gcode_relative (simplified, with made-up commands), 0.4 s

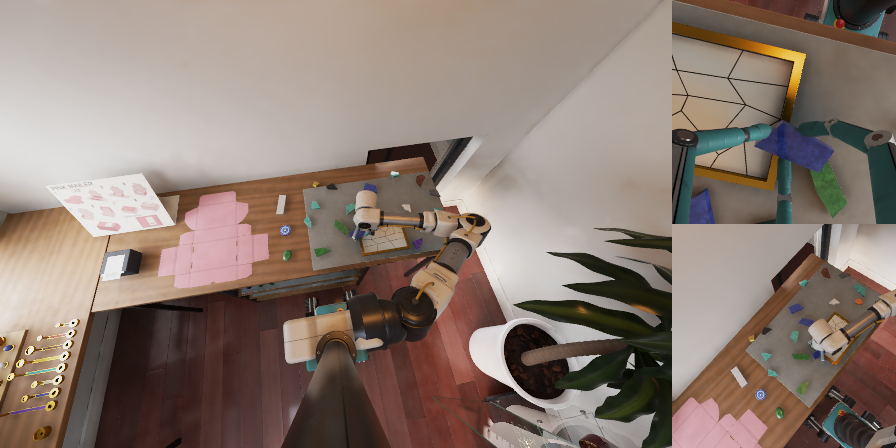R 413 -203 927, -6 -1 -100, 30 95 -3, 34, tips 0 -22 198, 21 12 199, -20 12 199. Base. Camera 37 -19 1970, 40 -6 -92, -17 -99 0

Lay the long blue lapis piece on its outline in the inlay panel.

G91 G1 X-39.9 Y-35.4 Z-16.4 A1.1 B0.6 C11.3 S18.8
M100 (thumb) 0.0 -1.3 0.8
M100 (index) -1.1 1.4 0.0
